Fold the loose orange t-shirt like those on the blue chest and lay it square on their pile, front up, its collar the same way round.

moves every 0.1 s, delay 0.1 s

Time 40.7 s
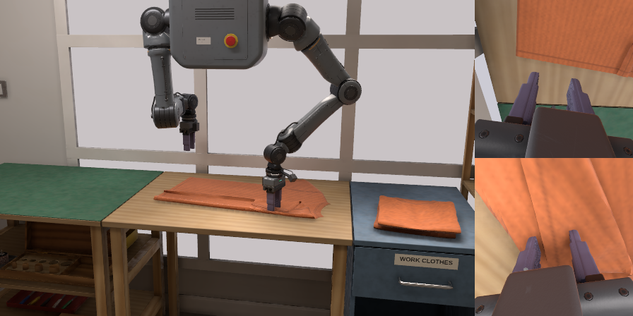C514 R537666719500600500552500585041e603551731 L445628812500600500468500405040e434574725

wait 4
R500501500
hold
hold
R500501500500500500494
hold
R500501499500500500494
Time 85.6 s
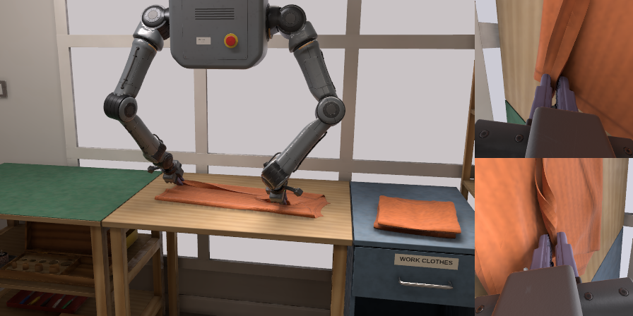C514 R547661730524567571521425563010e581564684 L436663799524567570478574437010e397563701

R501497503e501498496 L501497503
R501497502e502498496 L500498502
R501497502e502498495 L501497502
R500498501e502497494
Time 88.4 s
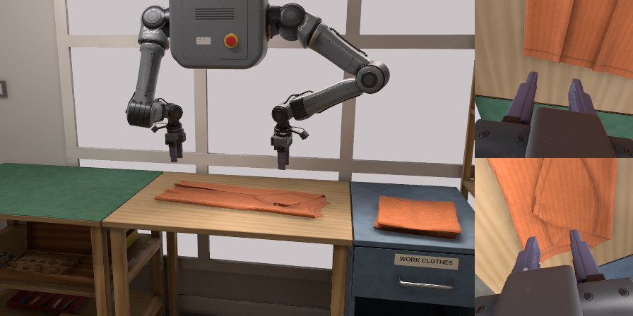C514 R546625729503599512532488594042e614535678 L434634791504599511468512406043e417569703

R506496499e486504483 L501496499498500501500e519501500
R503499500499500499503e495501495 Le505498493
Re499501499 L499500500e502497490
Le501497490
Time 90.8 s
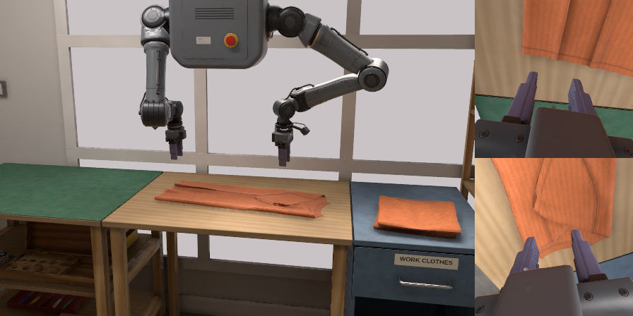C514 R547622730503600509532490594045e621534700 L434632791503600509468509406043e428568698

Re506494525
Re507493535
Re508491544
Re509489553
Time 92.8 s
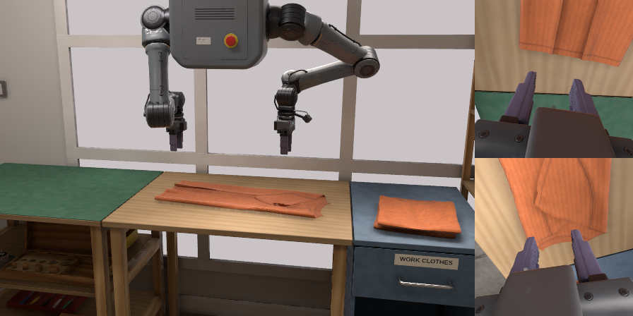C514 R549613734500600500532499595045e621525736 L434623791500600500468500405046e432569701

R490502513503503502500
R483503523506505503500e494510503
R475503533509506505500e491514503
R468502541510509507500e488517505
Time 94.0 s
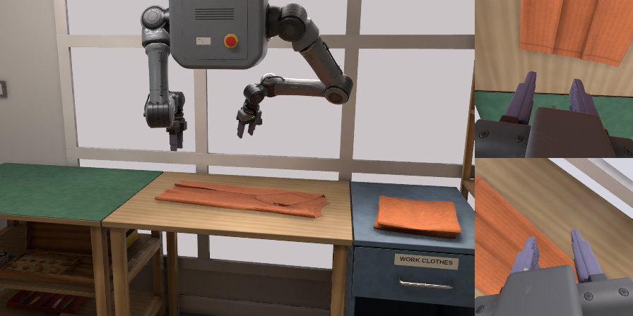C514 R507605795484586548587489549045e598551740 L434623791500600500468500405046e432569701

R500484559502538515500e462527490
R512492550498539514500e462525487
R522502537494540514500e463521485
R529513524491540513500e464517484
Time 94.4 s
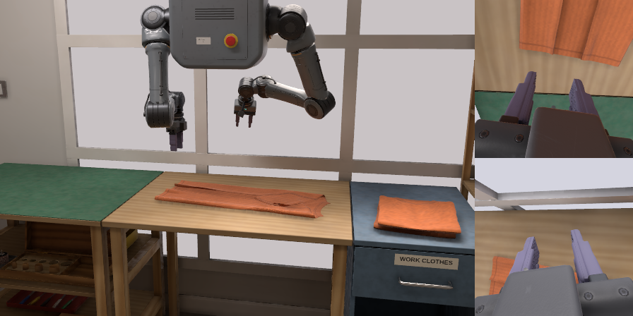C514 R508600819495584554599510492045e580564735 L434623791500600500468500405046e432569701

R533523511488538511500e465515483
R533531498485536510500
R530536486484533510500
R525537477484530509500
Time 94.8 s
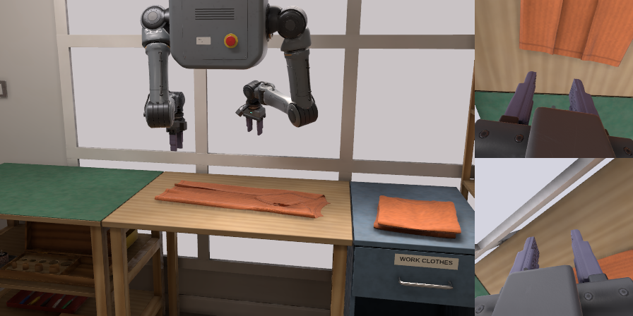C514 R522612822506594534576518437045e563571726 L434623791500600500468500405046e432569701

R520536472484526507500
R515532472485522506500
R510526474487517505500
R506520478490513504500
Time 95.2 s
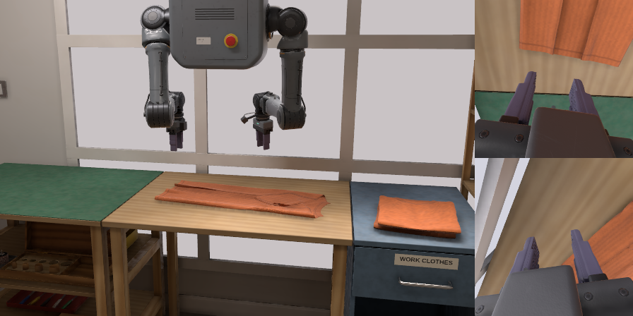C514 R530627811503600509546506411045e551574719 L434623791500600500468500405046e432569701

R503513484494508503500
R501506492497504501500
hold
hold
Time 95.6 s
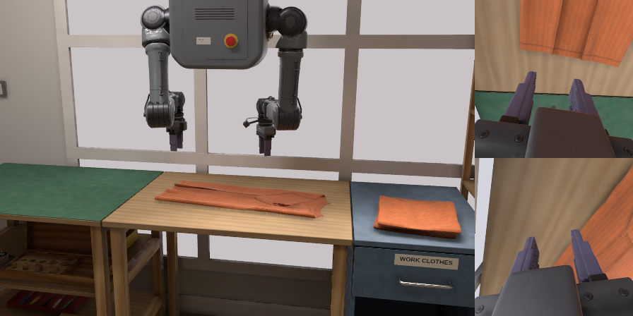C514 R531632805500600500536500407045e547574716 L434623791500600500468500405046e432569701

hold
hold
B500500502
B498499509
B496498519
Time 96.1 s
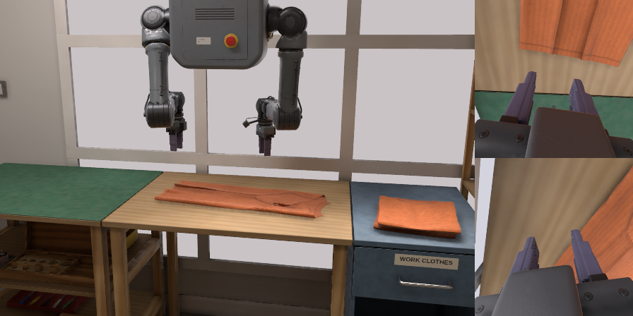C514 R531631805500600500536500407045e547574716 L433623791500600500468500405046e432569701

R500500499 B495497530
B493497540
B491496549
B490494557
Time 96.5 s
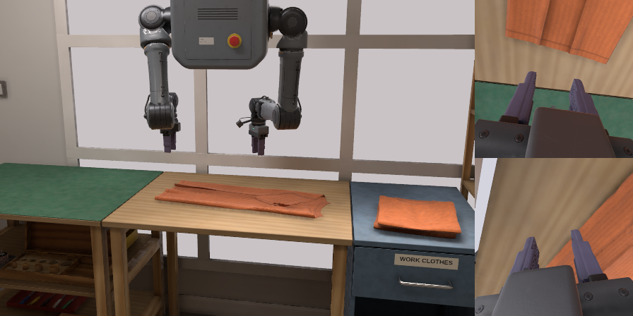C514 R522631806500600500546500411045e547574719 L426623782500600500478500402046e434569694

B489493563
B488493569
B487493573
B486493576
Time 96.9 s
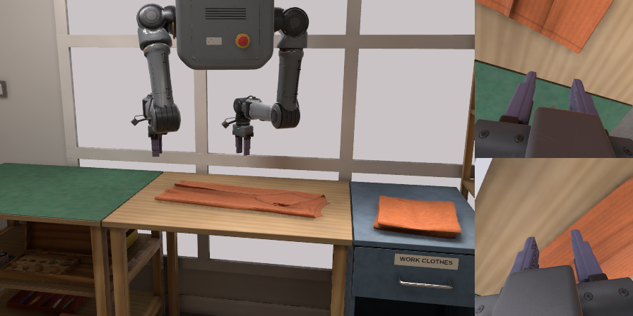C514 R504631806500600500563500422045e546574725 L415623763500600500498500400046e440569679

B486493578
B486492577
B487492575
B488493572
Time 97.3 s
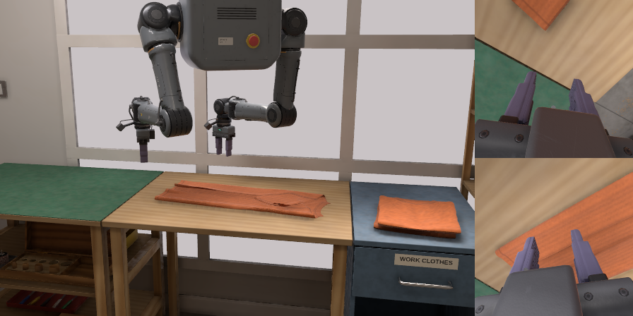C514 R483631801500600500579500439045e543574732 L407623738500600500522500402046e451569662

B488494568
B489494562
B490495555
B492496546
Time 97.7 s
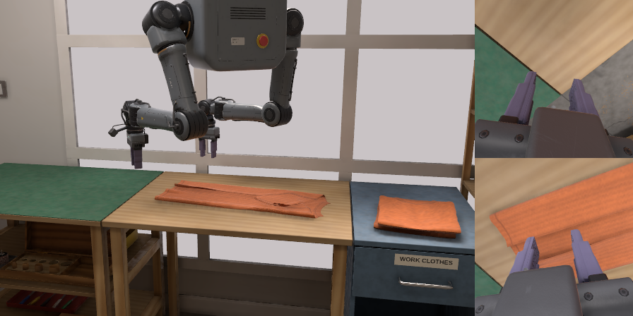C514 R467631792500600500590500457045e539574738 L405623715500600500541500409046e464569650

B493496537
B495497527
B497499517
hold
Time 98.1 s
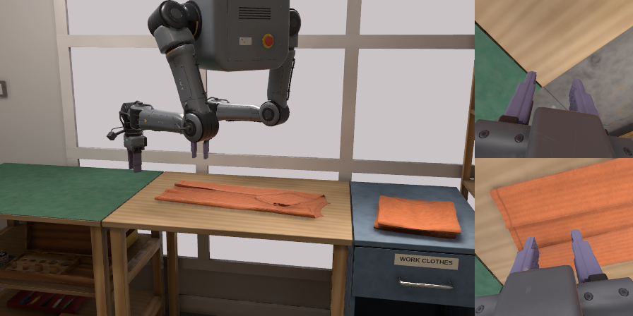C514 R459631787500600500594500466045e537574741 L406623704500600500551500414046e473569644

hold
hold
hold
hold
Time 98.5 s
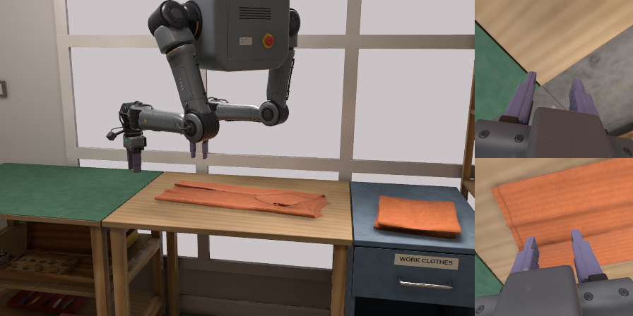C514 R459631787500600500594500467045e536574741 L406623703500600500551500414046e473569644

R497501503 L502500507500498500500
R494501506 L505500515500496500500
R488502511500500499500 L508501527500493500500
R484505514500500499503 L512503537499491499500
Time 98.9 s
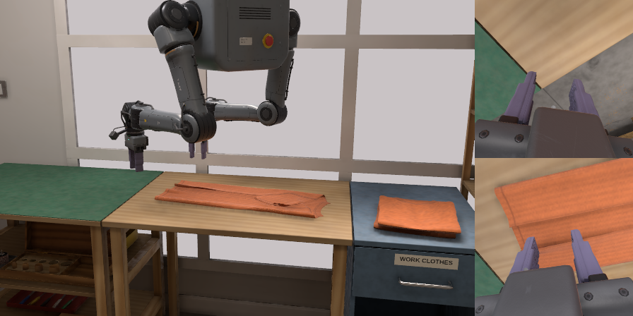C514 R457632788500600500594500467045e535574742 L407623708500600500555500416046e471570643

R481507516500500499500 L513505543499489499500
R481508516499500499500 L514507543500488499500
R482509515499499499500 L513510540500488499500
R484510514 L512512538500487499503
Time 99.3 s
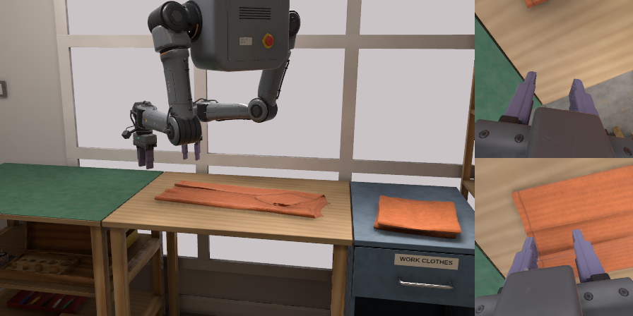C514 R448635795502600499594498467048e526572749 L413626726501600499568498427046e459573648

R485511513500500499500 L512513536500487499500
R487512511 L511514533500488499500
R488513510500500499500 L509516529499488499500
R490514508500500499503 L509517526499488498500
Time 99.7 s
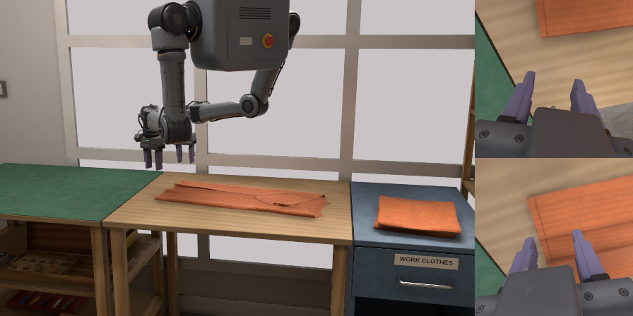C514 R442640801504600499594496467048e517568756 L418632742502600498581497442049e451574658

R492513506499499499500 L508518523500488499500
R495514504 L507519520500488499500
R497516502500500499500 L505520516500487499500
R498517501 L504521514500488499500
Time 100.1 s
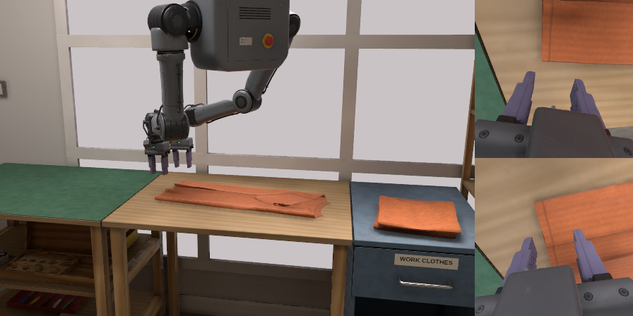C514 R439647803506600498595494468051e511564761 L421640752505600498591494458049e448574667

R498518501500500499500 L503524510500493499500
R499520501499500498500 L503527508499497498500
R499520501 L502530506499499498500
R499519500500500499500 L501531504500500498500
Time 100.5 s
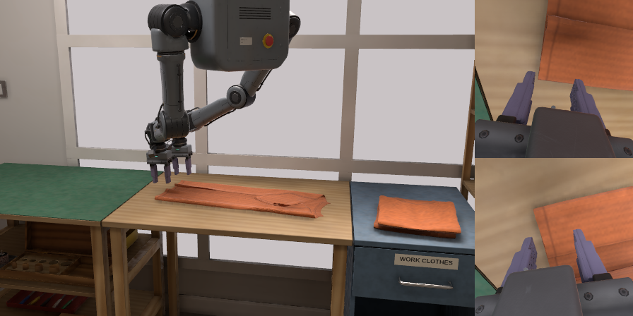C514 R438656803508600497594491468051e505560764 L422652756508600497594492468049e448573675

R500515499 L501524501
R500508500 L500514501
R500503500 L500507501500500500500
R500501500
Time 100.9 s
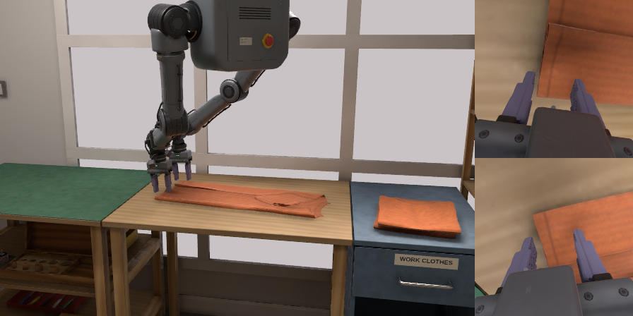C514 R438661803509600497594491468051e498555767 L422661757509600497594490467049e447572680

hold
hold
hold
Re502504501 L500499499
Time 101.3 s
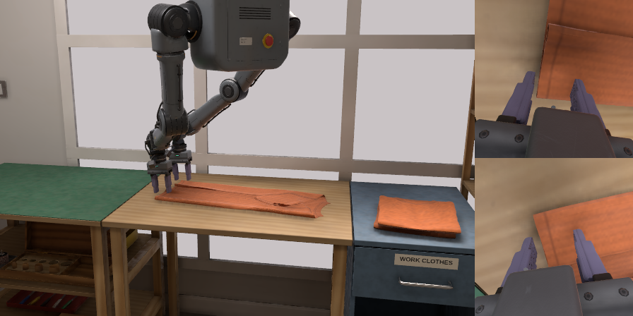C514 R438661803509600497594491468051e497554768 L422661757509600497594490468049e446572680

Re508514498 Le503508497
Re513524495 Le503514496
Re514528493 Le503517495
Re512526494 Le503517494
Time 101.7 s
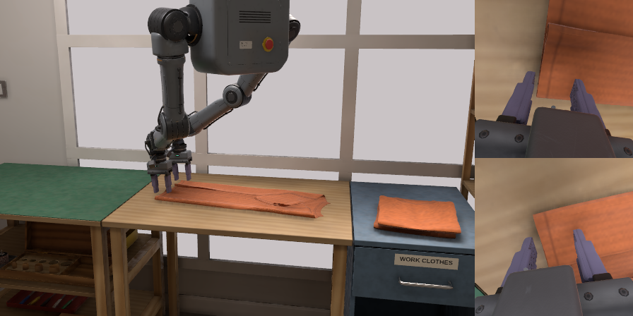C514 R438661803509600497594491468051e501560767 L422661757509600497594490468049e447575679

Re509522495 L500500501e502516496
Re506517497 Le501513497
hold
hold
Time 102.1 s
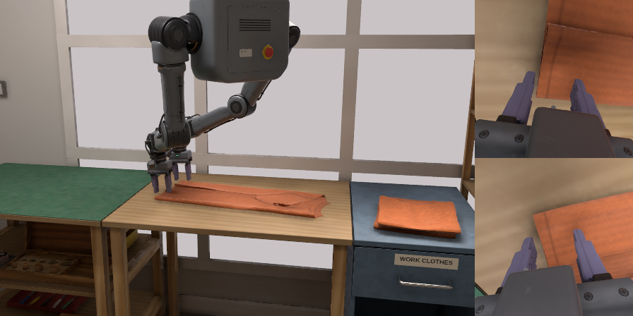C514 R438661803509600497594491468051e505570764 L422661757509600497594490468049e448582677

hold
hold
R500503500e498502500 L500503500
R500506500499500500500e496500501 L500506500
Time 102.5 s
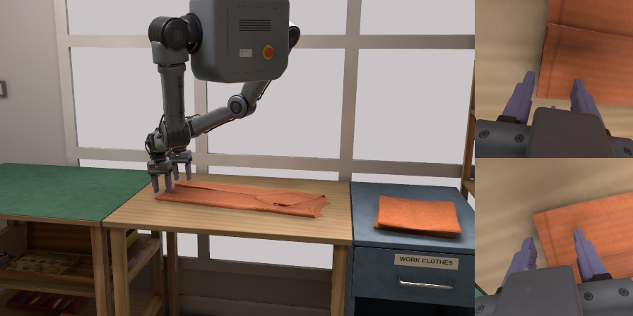C514 R438661803509600497594491468051e505570764 L422661757509600497594490468049e448582677

R500508499 L500508500
R500508500 L500508500500499500500
R500508500 L500508499
R500506500 L500507500
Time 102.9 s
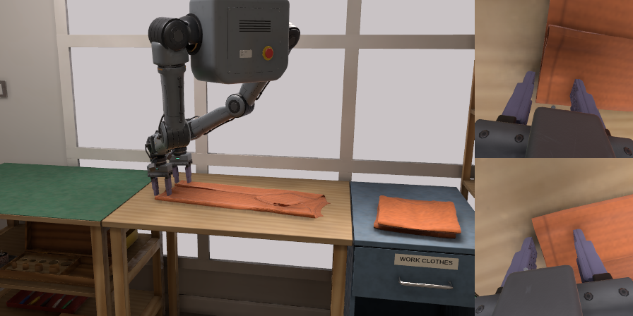C514 R438665803509600496594490468051e504569765 L422665757509600497594490468049e448582678

R500504499
hold
hold
hold
L500501499
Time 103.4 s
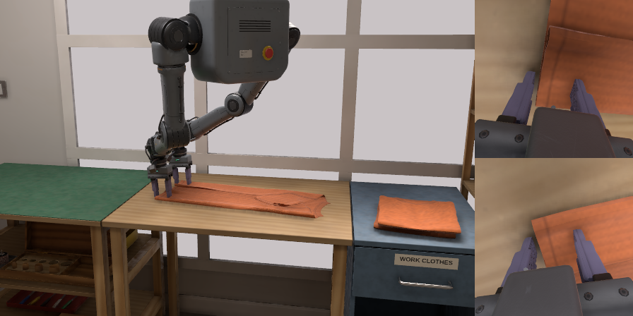C514 R438666803509600496594490468051e502568766 L422666757509600497594490468049e448582678

R500502500 L500503499
R501504500 L501504500
R501504500500500499500 L501504501
R501505500 L501504501
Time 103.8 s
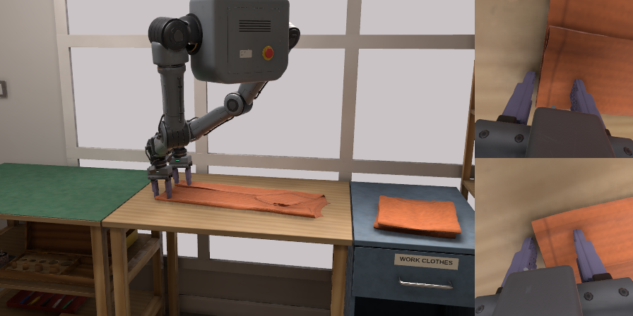C514 R438667803509600496594490468051e502568766 L423667757509600497594490469049e448582678

hold
hold
R501503500 L501503500
R502502500500500500495 L501503500500501499495
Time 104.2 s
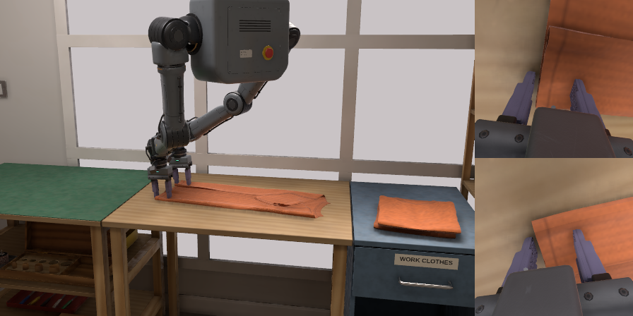C514 R438667803509600497594490468050e501567766 L423667757508600497595491469049e448582678

L501502500
R502501500500500499488 L502502500500500499490
R504501499 L504502499
R505501498499500499493 L505502499500500499484
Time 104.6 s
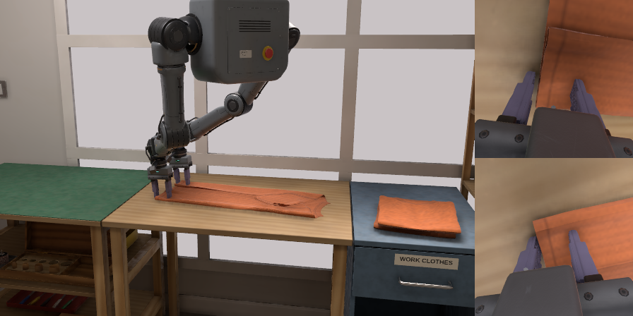C514 R438667803509600497594490468039e502568766 L423667757509600497595491469049e448582678

R505501498 L506501499
R504502499500500500495 L504501499500500500493
R504503498 L504503498
R505504498500500500494 L503503498500500500494
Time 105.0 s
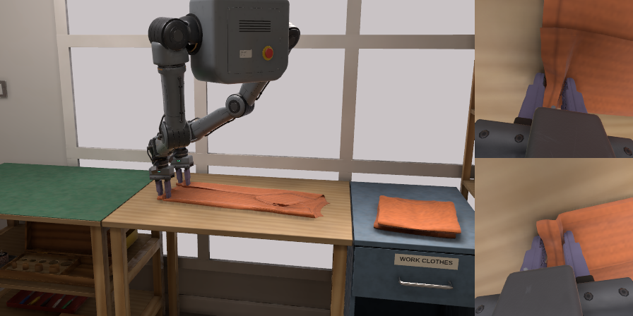C514 R440667803510599496594490468027e504569765 L425667757509600497594490469026e449583678

R505505498 L505503497
R505504498500500500494 L505503497500500500494
R506504497 L505503497
R506504497500500500494 L504504497500501500495
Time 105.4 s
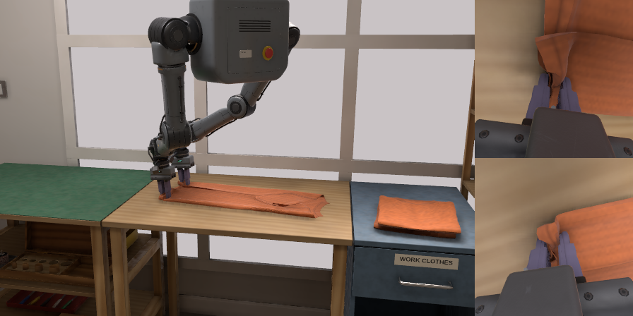C514 R441667803510599496594490468016e505570764 L426667756509600497594490469015e449583677

R507504497 L505504497
R507504497500500500494 L505503497499500500494
R507504497500500500494 L506503496
R506505497 L504504497
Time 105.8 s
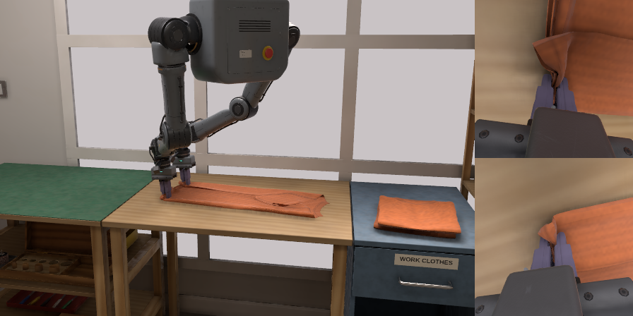C514 R442667802509600497594490468008e507572763 L427667756509600497594490468008e450583676

L504504497
R505504497 L504503497
hold
L503504497
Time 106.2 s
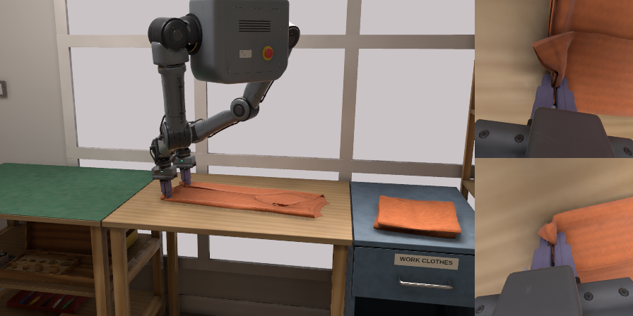C514 R443667802509600497594490468008e509573763 L427667756509600497594490468008e450583676

R504505498
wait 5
Le496501498
Le492501497
hold
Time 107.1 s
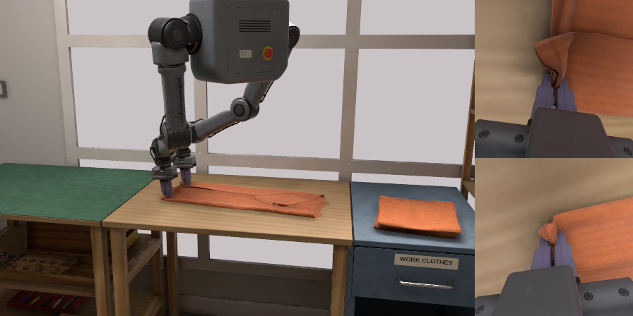C514 R443667802509600497594491468008e509573763 L428667756509600497594490468008e449583676

R504504498 Le493500498
R505502498 L504502497
R507499497 L505499496500500500500
R509494496500501501500 L508494495
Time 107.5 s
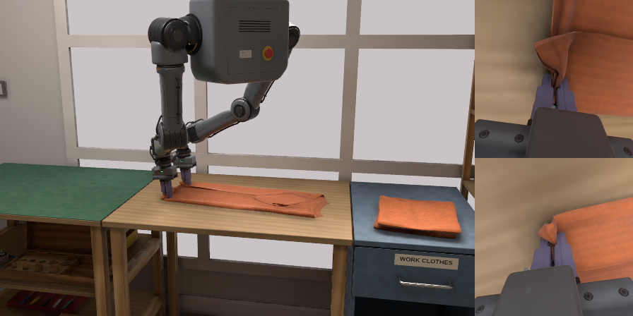C514 R443667802509600497594490468008e509573762 L428667756509600497594491468008e447583675

R509488496 L509489496501500501500
R511483497501500502500 L511484496501501502500
R513481496501500502500 L513481496501501503500
R515481494501500502500 L515480495501500503500
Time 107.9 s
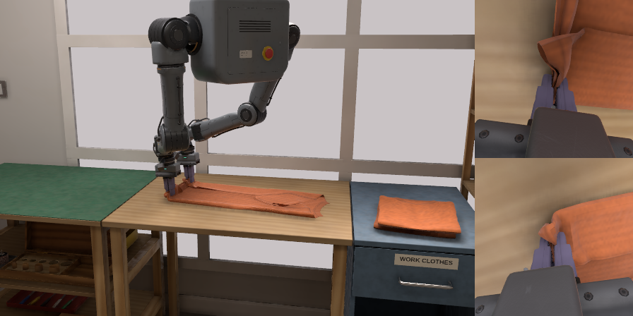C514 R447662800507600497594492468008e517578758 L432662754507600498594492468008e449584670

R515481494501500503500 L515481494501500503500
R516481495501500504500 L516482494501500503500
R517481494501500504500 L517482494501500504500
R517482494501500503500 L517482494501500504500
